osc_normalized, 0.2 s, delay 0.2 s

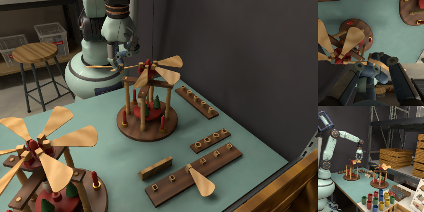R 389 -69 1106, -6 2 -100, -51 -86 1, 19, tips 0 28 102, 11 4 148, -13 4 148. Base. Camera 958 -308 1432, -65 44 -62, 53 84 4

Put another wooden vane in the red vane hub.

[-0.073, 0.224, 0.070, -0.019, 0.006, -0.319, 0.94, 0.000, 0.000, 0.000, 0.000, 0.000, 0.000, 0.000, 0.000, 0.000, 0.000, 0.000, 0.000]
